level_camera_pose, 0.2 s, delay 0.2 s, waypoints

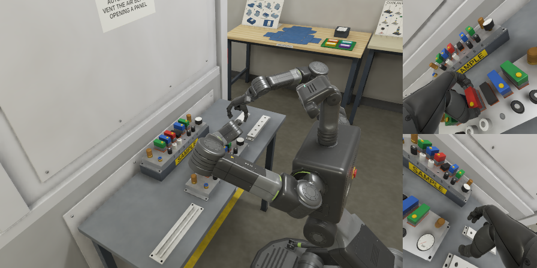R 138 829 1245, -1 100 0, -85 0 53, 64, tips 15 7 124, 24 86 125, 6 87 125, -10 40 66, -21 39 60. L 2 896 1030, -1 100 1, 84 1 -53, 49, tips 16 -14 124, 24 -78 125, 6 -78 125, -10 -43 56, -22 -41 51. Base. Camera 970, -3 60 80, 100 6 0
R535707561499600500415500553064t500500500i500500500m500500500r500500500l500500500 L501724507499600501584501447049t500500500i500500500m500500500r500500500l500500500 B500500500

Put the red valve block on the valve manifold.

R534707562500600499415501553064r500501500 L501723507500600500584500446031t500501500i500501500m500501501
